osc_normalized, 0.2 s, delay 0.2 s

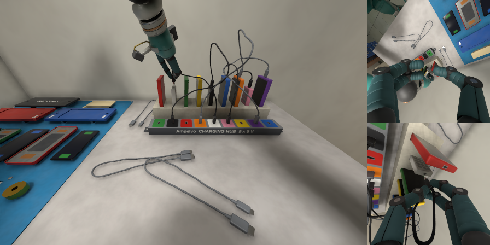R 645 32 165, 53 -22 -82, 76 54 35, 0, tips 0 -6 143, 12 10 147, -12 -5 142. L 470 224 367, 1 -27 -96, 64 74 -20, 16, tips 0 17 130, 12 -16 130, -12 -16 130. Base. Head 0 33. Camera 197 0 259, 84 0 -54, 0 -100 0

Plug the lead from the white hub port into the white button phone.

[0.000, 0.000, 0.000, 0.000, 0.000, 0.000, 1.00, 0.000, 0.000, 0.000, 0.000, 0.000, 0.000, 0.000, 0.000, 0.000, 0.000, 0.000, 0.000, 0.000, 0.000, 0.000, 0.75, 0.000, 0.000, 0.000, 0.000, 0.000, 0.000, 0.000, 0.000, 0.000, 0.000, 0.000, 0.000, 0.000, 0.000]
